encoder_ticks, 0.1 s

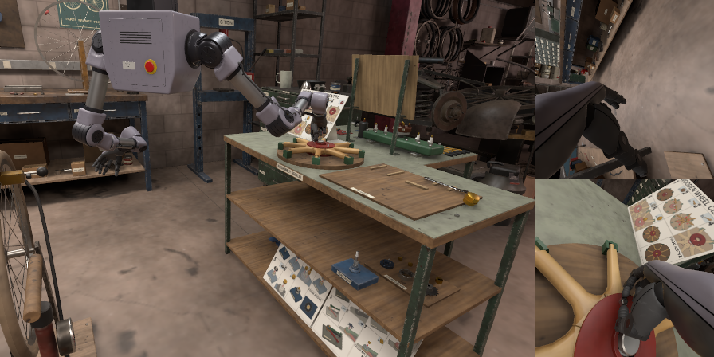R joints 19 38 86 43 -76 -19, 540 -509 862, -8 -11 -99, 96 26 -11, 6, tips 16 31 108, 22 61 109, 5 43 74, -11 40 66, -27 38 60. L joints -20 12 95 -24 -95 69, 189 444 667, -52 1 -85, -22 -97 13, 96, tips 15 12 123, 26 -105 124, 5 -106 125, -16 -106 122, -40 -102 103. Torso joints 433. Base. Camera -1075 -794 1232, 90 29 -33, 32 -95 4
2269,2479,3028,2532,1186,1826,6,16,31,108,22,61,109,5,43,74,-11,40,66,-27,38,60,1822,2185,3126,1773,967,2837,96,15,12,123,26,-105,124,5,-106,125,-16,-106,122,-40,-102,103,433,0,0,2048

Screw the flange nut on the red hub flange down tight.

2272,2489,3020,2569,1189,1788,3,16,35,108,22,58,110,5,43,74,-11,40,65,-27,38,60,1822,2185,3126,1772,966,2836,96,15,12,123,26,-105,124,5,-106,125,-16,-106,122,-40,-102,103,433,0,0,2048
